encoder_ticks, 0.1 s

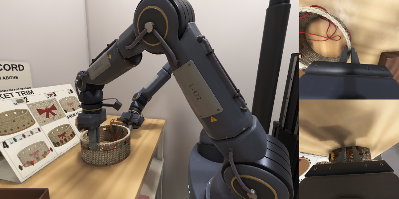R joints 13 34 6 105 34 40 -112, 490 -118 22, 17 68 -71, -97 25 0, 20. L joints -21 38 -3 83 -19 67 33, 511 90 86, 0 0 -100, -9 100 0, 11. Torso joints 403. Base. Camera 213 520 347, 22 -95 -20, -97 -23 1
2194,2429,2120,3241,2440,2500,778,20,1806,2477,2015,2991,1832,2811,2420,11,403,0,0,2048

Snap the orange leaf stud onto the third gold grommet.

2184,2437,2125,3237,2444,2492,785,0,1799,2484,2017,2991,1834,2809,2428,0,403,0,0,2048
